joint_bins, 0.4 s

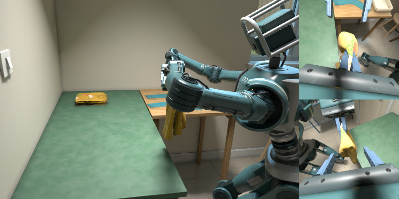R joints 78 27 -57 79 124 -89 -58, 464 -18 285, -35 74 -57, 91 42 0, 83. L joints 115 55 -100 123 111 -51 -6, 406 73 261, 20 -61 -76, -95 -31 0, 7. Torso joints 315. Base. Camera 13 1096 616, 43 -84 -33, -88 -47 3

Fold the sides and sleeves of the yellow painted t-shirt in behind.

110 134 132 143 129 145 129 200 128 128 128 128 128 128 128 12 128 128 128 128
